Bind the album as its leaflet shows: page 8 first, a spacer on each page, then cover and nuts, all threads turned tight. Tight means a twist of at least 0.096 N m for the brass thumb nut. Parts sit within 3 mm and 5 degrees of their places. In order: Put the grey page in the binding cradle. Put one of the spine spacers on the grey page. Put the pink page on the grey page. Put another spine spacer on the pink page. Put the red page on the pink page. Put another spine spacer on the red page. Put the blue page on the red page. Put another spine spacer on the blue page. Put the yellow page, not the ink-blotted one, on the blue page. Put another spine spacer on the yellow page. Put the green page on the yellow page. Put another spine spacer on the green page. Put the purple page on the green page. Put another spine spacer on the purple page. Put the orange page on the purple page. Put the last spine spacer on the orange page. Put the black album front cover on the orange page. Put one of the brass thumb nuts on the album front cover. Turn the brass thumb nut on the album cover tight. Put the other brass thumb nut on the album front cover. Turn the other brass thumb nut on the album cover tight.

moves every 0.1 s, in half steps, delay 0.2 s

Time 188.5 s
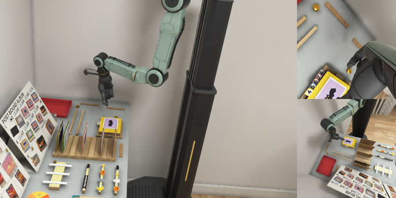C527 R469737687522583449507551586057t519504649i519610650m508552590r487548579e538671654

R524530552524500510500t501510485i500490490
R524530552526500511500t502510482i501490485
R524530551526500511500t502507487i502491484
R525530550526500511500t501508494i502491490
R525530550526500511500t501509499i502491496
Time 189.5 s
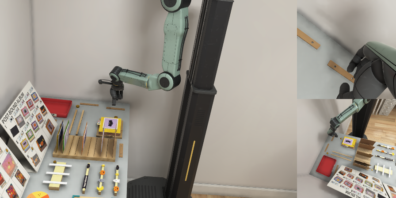C527 R481754716504599489500511599015t522533629i523582631m508552590r487548579e552671646

R511514521511500505500t500498500
R508510517510500502500t501501499i501497499m500500499r500500499
R503506511t500501500i500499500m499500500r500500501
R501502504t500502499i500498499r500501500
Rt500501500i500501500m500500501r500500501
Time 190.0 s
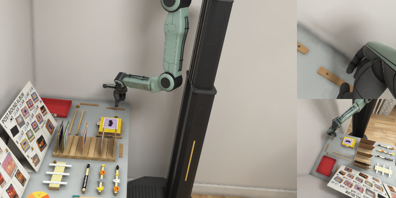C527 R484758723500600499500501600012t522533629i524577630m508552589r487548579e553671645

Rt500501500i500501500
hold
R498508501
R495520503500496502500
R493528502
R496530501500496500500
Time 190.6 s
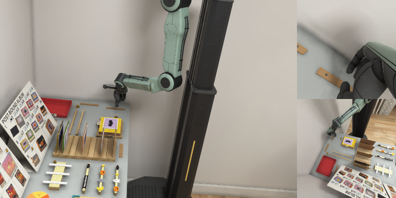C527 R484759724500600500500500600012t522534629i524578630m508552590r487548580e552671645

R498526501
R500522500
R500514500
hold
hold
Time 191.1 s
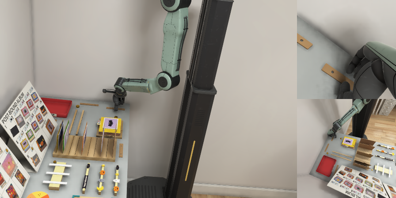C527 R483767724500600500497500600011t522534629i524578630m508552590r487548580e550671647

hold
Rt500504500i500497500
Rt500505500i500496500
Ri500496500
Ri500496500
Ri500496500
Rt500499500i500498500
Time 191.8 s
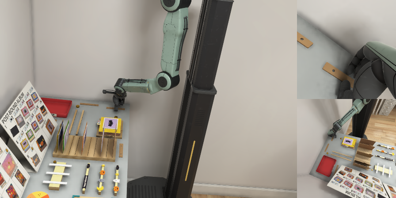C527 R483767724500600500497500600005t522539629i524574630m508552590r487548580e550671647

Rt500499499i500499499m500500499r500500499
Rt501502498i501497498m500500497r500500497
R500502500t501504498i501496498m500499496r500500496
Rm500500496r500500496
Rt500506498i500494498m500500496r500500496
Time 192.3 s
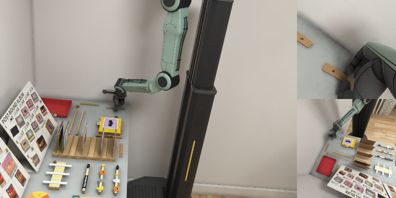C527 R483767724500600500497500600005t522538628i524572630m508552588r487548578e550671647

Rm500500496r500500497
Ri501494498m500500496r500500497
Rm500500496r500501497
hold
Rm500500496r500501497
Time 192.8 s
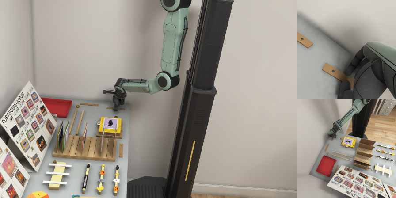C527 R483767724500600500497500600005t522538628i524572630m508552581r487548573e550671647

hold
R500494500m500501497r500501498
R500482500500498500500
R498462500m500502499r500502499
R497444497500496500500
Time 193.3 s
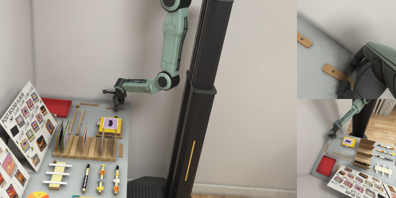C527 R483766724500600500497500600005t522538629i524572630m508553576r487550569e551671647

R491422496500488500500
R484402492500476500500
R476388490502466500500
R474386489502464500500
R474386489500464502500
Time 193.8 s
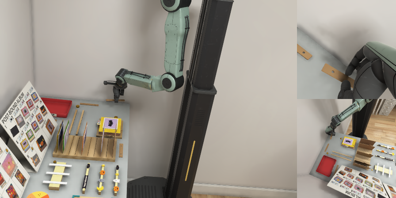C527 R479741722500600501480499598006t522538629i524572630m508554576r487552568e557670641

R474384489500462502500
R474384487500462500500
R474384487500462500500
R475388483500458502500
R473394475500454502500
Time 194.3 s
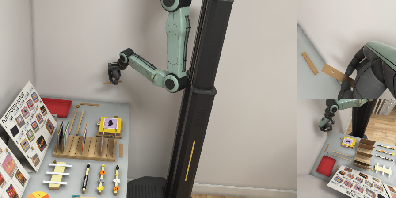C527 R473709719498600502447498585006t522538629i524572630m508554576r487552568e558670640

R477412459500448502500
R483438444500444502500
R490464434500444502500
R494484426498444501500
R494494424498442501500
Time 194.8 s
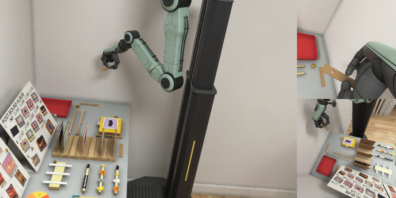C527 R467688706496600502413496549006t522538629i524572630m508554576r487552568e555670641

R496498427497442503500
R497502431497442503500
R496502435495442503500
R497502439496444501500
R497500446496444501500
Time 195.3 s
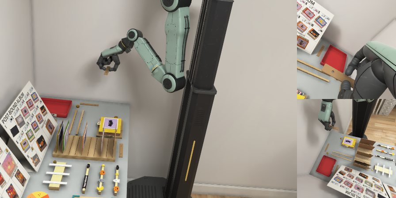C527 R466688686494600499400494496006t522538629i524572630m508554576r487552568e556670640

R496500451496442501500
R497502456496442501500
R499508456496444501500
R501518455496444501500
R506536452496442501500
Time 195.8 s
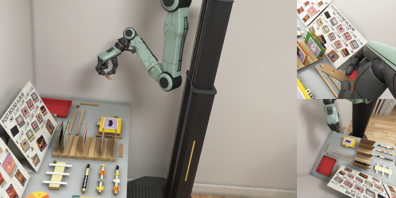C527 R466688672495600494417493445006t522538629i524572630m508554576r487552568e550671646

R512560452496444501500
R518582453496450501500
R523600456496456501500
R526608461498460500500
R526608461498462500500
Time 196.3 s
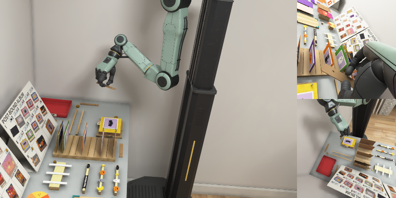C527 R469704660498599490450490414006t522538629i524572630m508554576r487552568e550671647

R524606461498462501500
R526608461498464501500
R523602465498468500500
R520592468500472500500
R514574477500480502500
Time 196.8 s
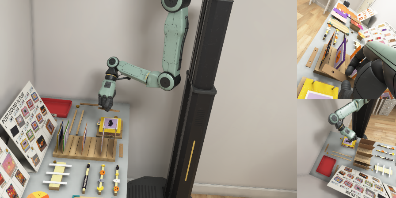C527 R477735649502599488485488402006t522538629i524572630m508554576r487552568e551671648

R508554485500490502500
R503530495
R500510498
hold
Rt502506498r499500499
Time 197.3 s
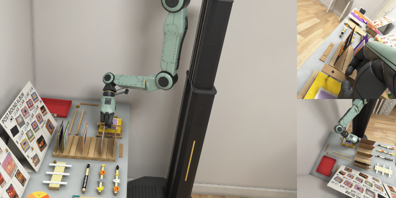C527 R480750644503599488497488401006t522538629i524572630m508554576r487552568e548671650

hold
R500502502500502500500
R499508506500506498500
R499510506500506498500
R499508504
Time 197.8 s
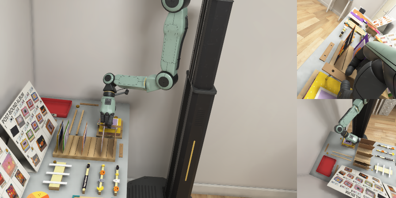C527 R479751645504599488495488401006t523538629i524571630m508554576r486552567e548671650

R500506500
R501504496500498500500
R501502496
R501502496500498500500
R501504496500498500500
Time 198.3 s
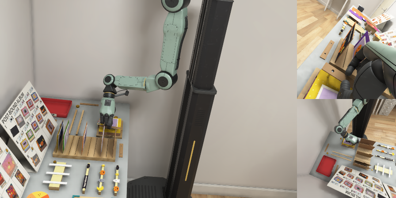C527 R479753645504599488495488401006t523538629i524571630m508554576r486552567e548671650

R501504496500498500500
R501506496
R500506500
R500504502500502500500
hold
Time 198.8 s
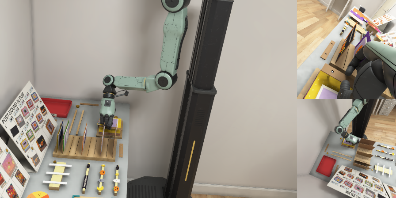C527 R479753644504599488496488401006t523538629i524571630m508554576r486552567e547671650

hold
R500500500500500498500
R500496498500498494500
R499490498501496488500
R497488497502496486500
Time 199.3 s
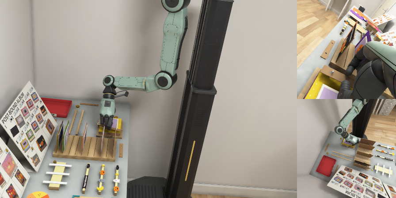C527 R480753644506599488496488401006t523538629i524571630m508554576r486552567e547671650

R497490495500498485500
R501500496
R500508500
R500508502
R499504504500502500500
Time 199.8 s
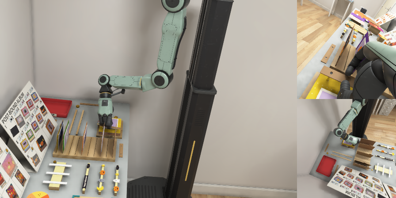C527 R480752643516598489497489401006t523538629i524571630m508554576r486552567e542671652

R501504504
R500502506500504500500
R499502506
R499502504500502500500
R500504500500500500500
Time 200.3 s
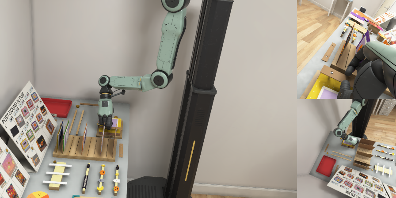C527 R480753644515598488494489401006t523538629i524572631m508554576r486552567e542671652

R500504498500498500500
R500502498
hold
hold
hold
